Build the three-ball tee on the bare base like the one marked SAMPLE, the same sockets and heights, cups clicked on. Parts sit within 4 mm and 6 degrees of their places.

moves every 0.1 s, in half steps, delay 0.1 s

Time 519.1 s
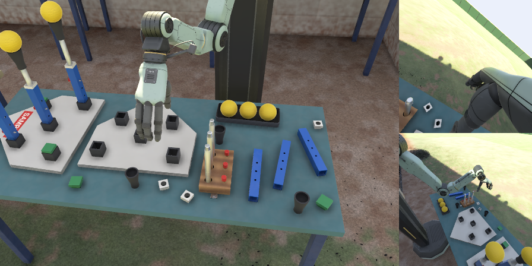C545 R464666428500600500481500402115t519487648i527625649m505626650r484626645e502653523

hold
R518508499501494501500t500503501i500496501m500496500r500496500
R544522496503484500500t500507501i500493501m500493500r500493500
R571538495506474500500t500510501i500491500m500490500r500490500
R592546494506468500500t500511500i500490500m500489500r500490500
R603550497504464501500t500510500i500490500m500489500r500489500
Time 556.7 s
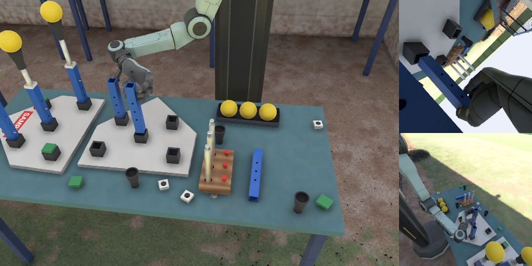C545 R431691487491498400597522490025t521532648i527579651m505575649r483569647e489661564

R500510500
R500510500
R500508500
R501508501
R501510501
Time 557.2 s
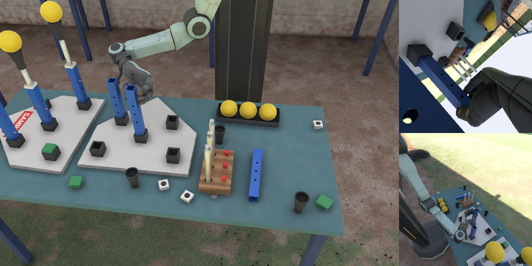C545 R430694487490497400597523490025t521532648i527579651m505575649r483569647e488661564

R500512500
R500510500
R500510500
R500510500
R500510500
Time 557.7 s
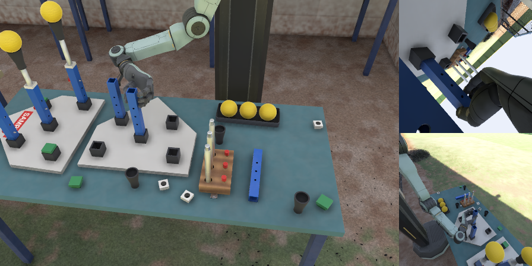C545 R431697487490497400597523490025t521532648i527579651m505575649r483569647e487660564

R500510500
R500510500
R500510500
R501510501
R500510500
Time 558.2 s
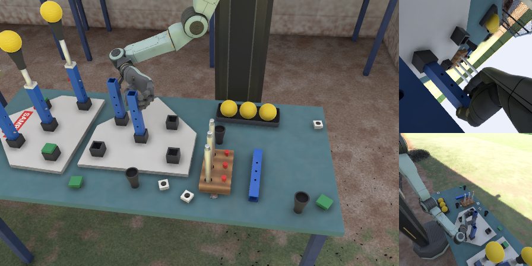C545 R430700487490497400597523490025t522532648i527579651m505575649r483569647e486659563

R500512500
R500510500
R500510500
R500508500
hold
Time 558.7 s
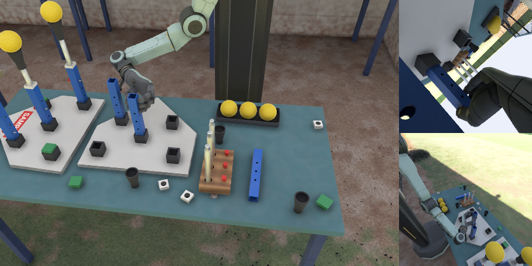C545 R430703487490497400597523490025t522532648i527579651m505575649r483569647e484659563

hold
Rt499532489i500486496m500493497r501500499
Rt499514497i500494499m500497499
Rt500499500i500499500m501500500r500499500
Ri500500499m501500500r500499500
Rt500499500i500500499
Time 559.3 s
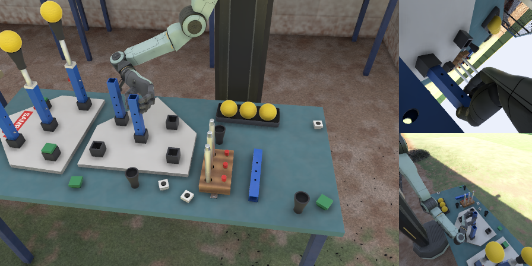C545 R430704487490497400597523490027t522531649i527580652m505576650r483571647e484658563

Ri500501500m499501500r500501500
Rt499499499i500502500m499502499r500502500
Rt499496500i500506500m499507500r500507499
Rt498492500i500508499m500510500r500511499
Rt498495500i500505499r501511499
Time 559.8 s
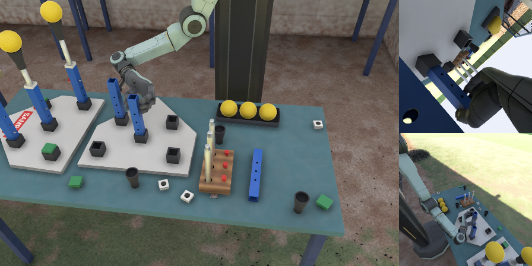C545 R430704487490497400597523490036t521527648i527585651m504581649r483575646e484658563

Rt499499500r501511499
Ri500499499
Ri500499500
Rt499501500r500501500
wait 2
R503496525t500497500i500503500m500503500r500503500
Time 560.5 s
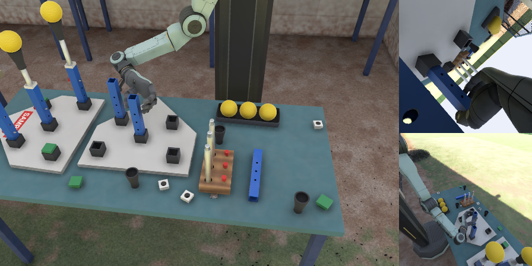C545 R430704487490497400597523490043t519525649i527587650m505587649r484588645e484658563

R506490550501500501500t500494500i500506500m500507500r500506500
R518496555504500510500t500494500
R532506547505498520500
R553516526510490533500
R571522504515482544500
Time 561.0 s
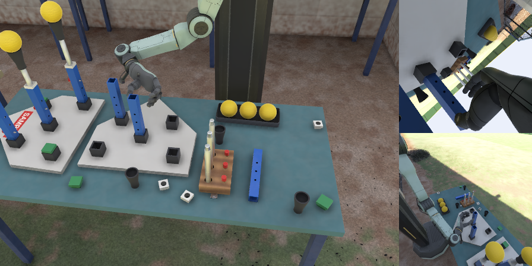C545 R434703498491500400595530491055t519519649i527593650m505594649r484594645e493663568

R579518484518474547500
R577510473519470545500
R574504467518468544500
R573500466518466544500
R573498466519466543500
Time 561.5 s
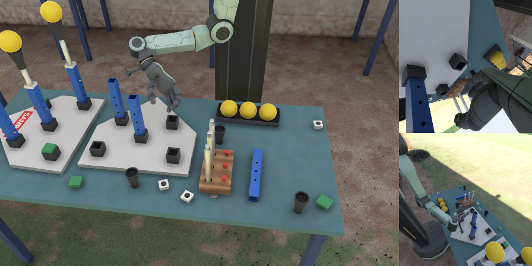C545 R456708494512517402572566520055t519519649i527593650m505594649r484594645e512669567

R573496466518466541500
R573496468518466541500
R571496470516466540500
R568498470515468538500
R567502471511472537500
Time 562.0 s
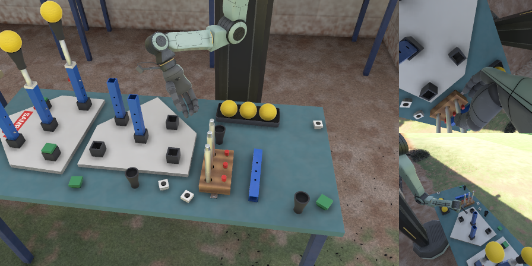C545 R476708486530543415529581551055t519519649i527593650m505594649r484594645e524670568

R564506474509474535500
R563508475508476534500
R561508477508476534500
R561508477508476534500
R560508478507476533500
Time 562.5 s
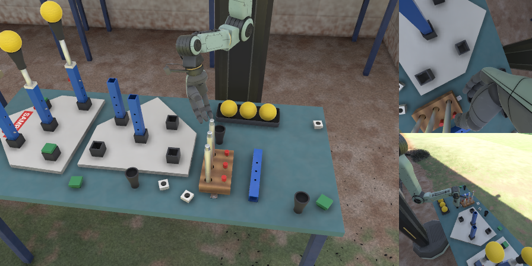C545 R494711479531562428486578561055t519519649i527593650m505594649r484594645e531671572

R560508481507476533500
R558510482505476531500
R560510484505476531500
R560512484504476533500
R561514485504476533500
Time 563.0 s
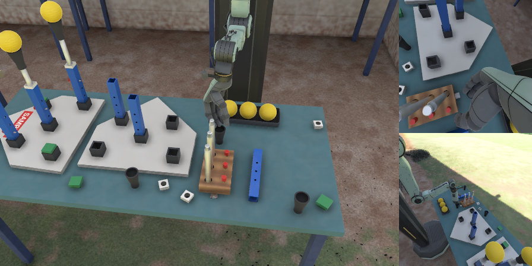C545 R510714474524576440448563558055t519519649i527593650m505594649r484594645e532671575

R560516487505476534500
R561518488505474534500
R564520488504474535500
R565520489502472537500
R568524490504472538500
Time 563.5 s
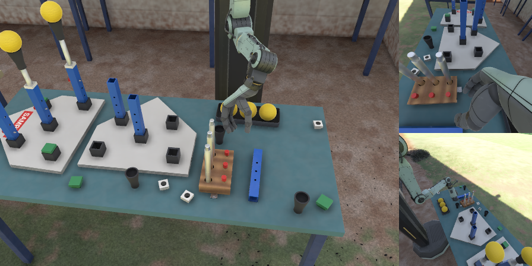C545 R527719470510585448418537544055t519519649i527593650m505594649r484594645e531671573

R571528490505470540500
R565530487504472535500
R554534487502476531500
R531536483501484518500
R509534480500494506500
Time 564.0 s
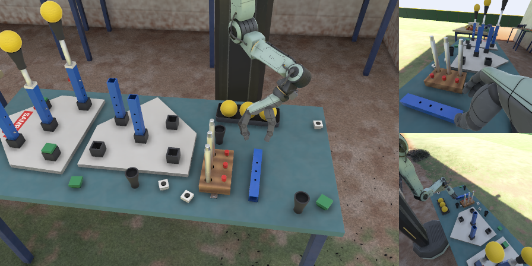C545 R544727467491587451402502521055t519519649i527593650m505594649r484594645e535670566

R497522486
R497508494
hold
hold
R497512491
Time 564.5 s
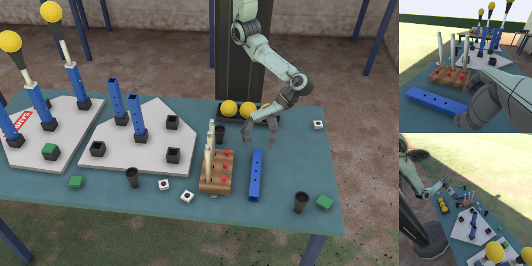C545 R545732464490587451402500519055t519519649i527593650m505594649r484594645e537670563

R496524484
R495530480
R495534477
R496530479
R496524484
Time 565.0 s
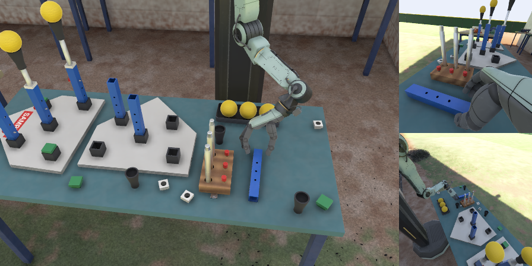C545 R544738460491586451402500519055t519519649i527593650m505594649r484594645e539669558

R497518489
R499514493
R499508496
hold
Rr499502501
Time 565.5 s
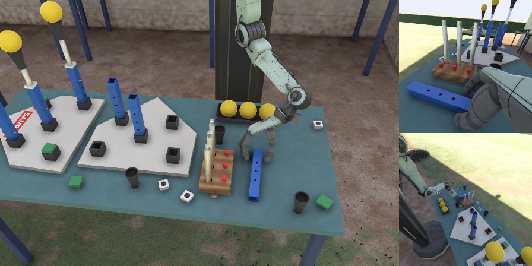C545 R543742457490587451402499519055t519519649i527593650m505594649r484593645e541669555

hold
Rt500504500i500498500m500499500r499500501
R501506499t500506500i500494500m500495500r500496501
hold
Rt500504500i500494500m500496500r500496501
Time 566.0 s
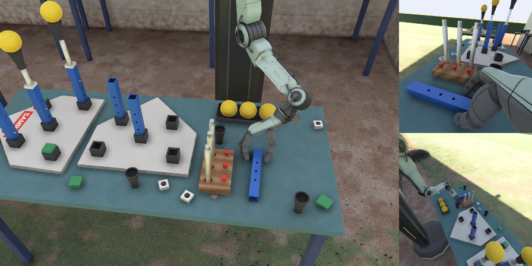C545 R543742457490587452402499519051t519522649i527591650m505592649r484593645e541669554

Rt500504500i500494500m500496500r499495500
Ri500494500m500496500
Rt500503500i500494500m500496500
Rt500504500i500494500m500496500
Ri500494500m500496500
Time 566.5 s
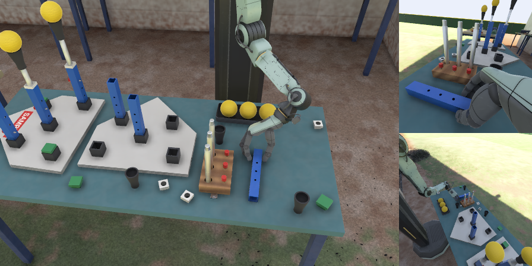C545 R543742457489587452402499519037t519527649i527581650m505585649r484591645e541669554

Rt500499500i500494500m500496500
Ri500499500m500496501
Rm500496500
Rm500495500r500500501
Rm500494500
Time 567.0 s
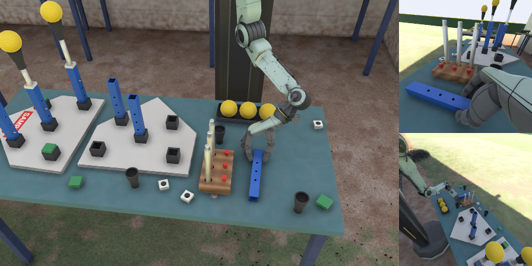C545 R543742457489587452402499519032t519527649i527577650m505579650r484591645e541669554

hold
Rt500502500i500497500m501500500r499500500
Rt501516497i500490497m501498498r499498500
Rt503530492i500483494m501494497r500496500
Rt504538487i500479492m500490496r500495500
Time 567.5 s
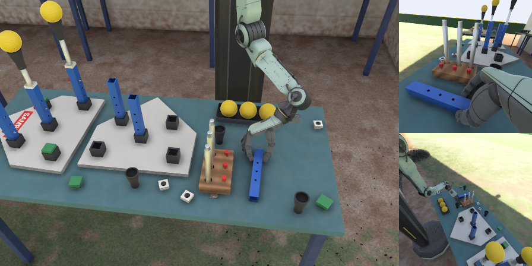C545 R543742457490587452402499519028t520528649i527575650m506576650r484592645e541669554

Ri499479492m500489496r500494500
Ri499477491m500488495
hold
Rm501487495r499495500
R501502499
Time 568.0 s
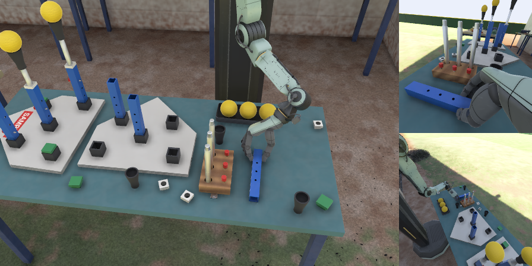C545 R543742457489587452402499519025t519531648i528575650m505576650r485589645e541669554

R503480497
R501456499500498497500
R496440496506488500500t503529491i498481493m500489496r500497500
R487436496511478500500t503527492i498482494m500490496
R485434493516470502500t504531490i498480493m500489496r500497500
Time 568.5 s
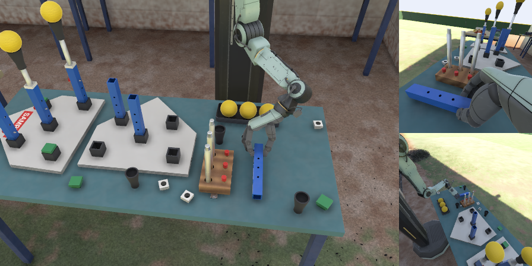C545 R542733456493589454401499512025t519530648i527575650m506576650r484584645e539669557

R485438493518464502500t504534488i499478491m500488495r500496499
R482440490518462502500t504536487i500477491
R480440491517462503500r500497500
R479442493514462503500r500498500
R479444493514462503500
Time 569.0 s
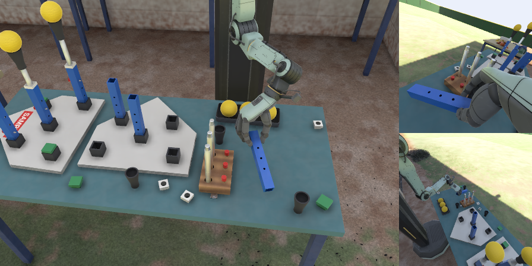C545 R538716455505595471403499478025t520531648i528575650m505575649r484579644e535670563

R476446493516460504500r500497500
R476448493514458506500
R473452493511458506500
R472454494511456506500r500497500
R470454495510456507500
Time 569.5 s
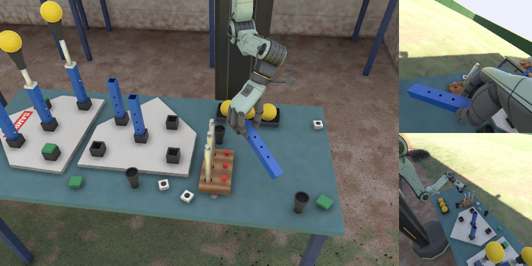C545 R531702454509599488419501442025t520531648i528575650m505575649r484576645e533670563

R469456497507456507500
R467458498506454509500r500497499
R467458501506452511500
R467460504506452511500
R466464505503452511500
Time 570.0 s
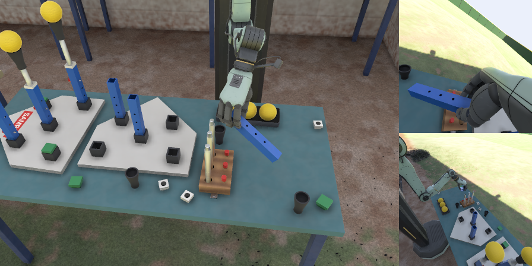C545 R522691454503600498452500412025t520530648i528575650m505575649r484575645e531670561

R463464508501452513500
R463464514501452516500
R463466517500450517500
R463470519497450517500
R462472524496450518500
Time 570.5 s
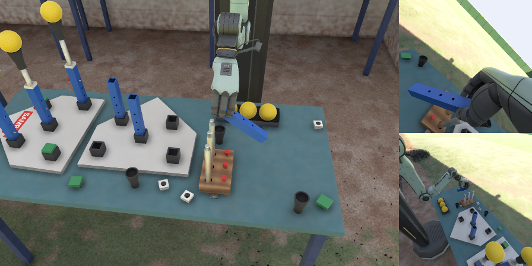C545 R512681457490599498497497400025t520530648i528575650m505575649r484575645e529670560

R461474526494450520500
R461474529491450520500
R460478531488452520500
R456482529487454521500
R453486526487454521500
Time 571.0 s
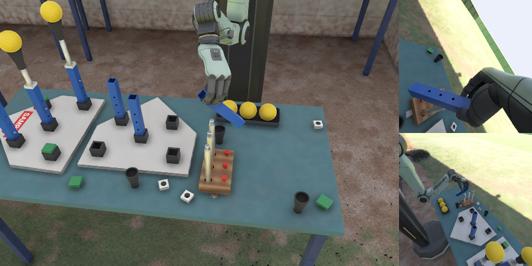C545 R500674464475595480544493410025t520530648i528575650m505575649r484575645e527670563

R452492516484456521500
R449496508480458520500
R448502501479460518500t503536487m500489496r501496499
R446508497477462520500
R445512492477462520500
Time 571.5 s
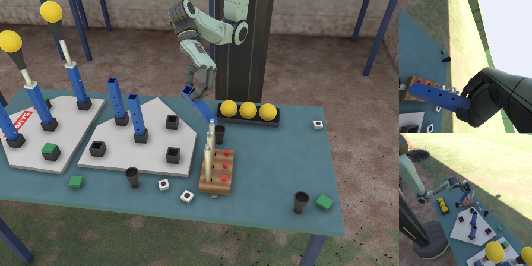C545 R486673465472583452577490438025t520530648i528575650m505575649r484575645e524670564

R446514491476464518500
R448516492476464518500
R448518495474466519500
R451522495473468518500
R455526497474470517500
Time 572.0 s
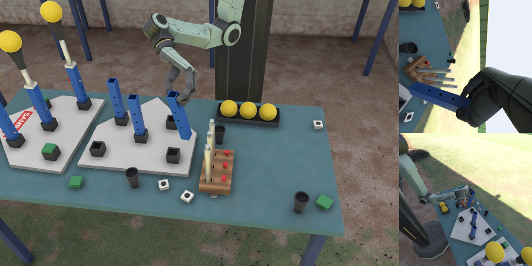C545 R472676462480563425595494470025t521530648i528575650m505575650r484575645e517669561

R465530498479476512500
R476534498486482508500
R487538498494490506500
R497534500
R501520501
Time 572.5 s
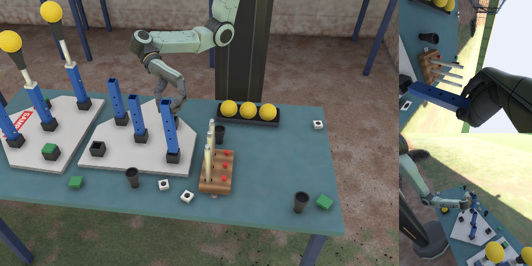C545 R465685461490550414599499488025t521530648i528575650m505575650r485575645e510667558

R503506500t501536487i498477491
hold
hold
hold
R501500501503498506500
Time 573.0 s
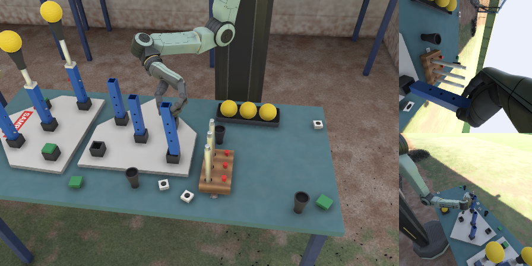C545 R465687461490550414599499488025t520530648i525575650m504575650r485574644e511668559

R503502503507496510500
R503502500
R501504499
R500508500
R499508501
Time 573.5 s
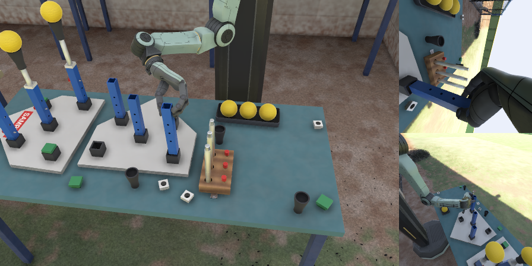C545 R466688461489552416599504489025t520530648i525575650m504575650r485574644e511667558

R499508501
R501510501
R501512501
R501516501
R501520499
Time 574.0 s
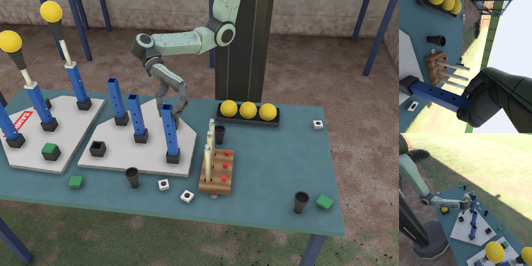C545 R465690461489552415599504489025t519530648i525575650m504575649r485574644e511667558

R501498499
Rt506537487
R500500497
hold
hold
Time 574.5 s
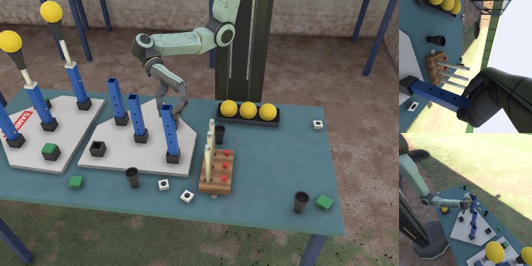C545 R465690461489552416599504489025t519530648i525575650m504575650r485574644e511668558

hold
R501496499t503537487
R503490500
R501486501
R499484501
